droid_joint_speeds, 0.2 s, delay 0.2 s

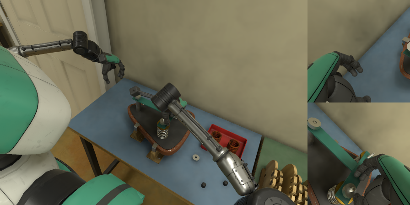R joints 86 53 -72 125 57 -82 59, 484 -112 972, -1 -1 -100, 98 18 -1, 31, tips 8 28 123, 24 74 125, 7 74 126, -10 40 66, -21 39 59. L joints 100 62 -84 112 70 -68 41, 544 193 997, 0 0 -100, -97 23 0, 50, tips 15 -14 124, 24 -79 126, 7 -79 125, -10 -40 66, -22 -39 60. Torso joints 225. Base. Camera 36 -315 1514, 62 37 -69, 53 -85 2

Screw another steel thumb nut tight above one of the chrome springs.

[0.00, 0.01, 0.00, 0.01, 0.00, 0.00, 0.00, 0.57, 0.005, 0.020, -0.001, 0.000, 0.000, 0.000, 0.000, 0.000, 0.000, 0.000, 0.000, 0.000, 0.000, 0.000, 0.000, 0.00, 0.00, 0.00, 0.01, 0.00, -0.01, 0.01, 0.48, 0.000, 0.000, 0.000, 0.000, 0.000, 0.000, 0.000, 0.000, 0.000, 0.000, 0.000, 0.000, 0.000, 0.000, 0.000, 0.000, -0.002, 0.001, 0.00]
